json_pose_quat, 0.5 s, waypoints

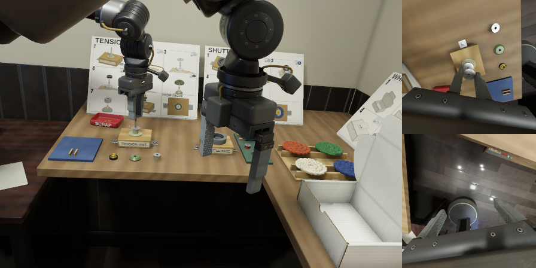R 566 -238 217, 0 0 -100, 0 -100 0, 110. L 639 284 99, 0 0 -100, -86 -50 0, 26. Camera 268 -554 462, 55 73 -41, 82 -56 10
{"right": {"position": [0.566, -0.238, 0.217], "rotation": [0.000, -1.000, 0.000, 0.000], "gripper": 0.110}, "left": {"position": [0.639, 0.284, 0.099], "rotation": [0.001, -0.867, 0.499, 0.001], "gripper": 0.026}}

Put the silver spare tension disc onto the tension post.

{"left": {"position": [0.639, 0.285, 0.090], "gripper": 0.016}}
